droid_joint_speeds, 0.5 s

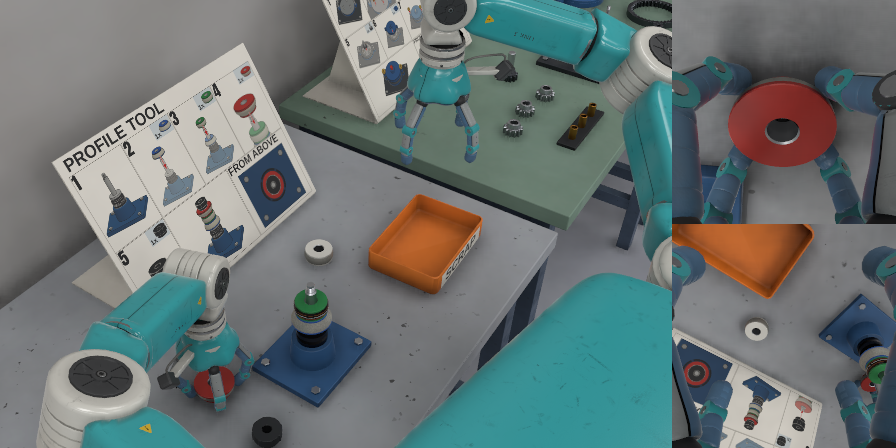R joints 96 72 -63 93 -72 109 134, 458 -316 280, 0 0 -100, -4 100 0, 110, tips 0 -62 124, 61 0 124, 0 61 124, -61 0 124. L joints 94 28 -95 73 -78 71 125, 516 71 12, -1 0 -100, 44 90 0, 52, tips 0 32 122, 33 0 123, 0 -33 123, -32 0 122. Torso joints 411. Base. Camera -130 463 950, 54 -53 -65, -70 -71 0

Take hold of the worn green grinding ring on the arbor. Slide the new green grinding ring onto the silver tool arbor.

[0.08, -0.52, -0.16, 0.09, -0.05, -0.26, 0.32, 0.36, 0.000, 0.020, 0.000, -0.031, 0.000, -0.001, 0.000, -0.031, -0.001, 0.031, 0.000, -0.001, 0.06, 0.04, 0.03, 0.03, 0.04, 0.05, 0.00, 0.42, 0.000, 0.021, 0.002, 0.018, 0.000, 0.003, 0.000, -0.020, 0.003, -0.021, 0.000, 0.002, -0.003, 0.000, 0.000, 0.000]
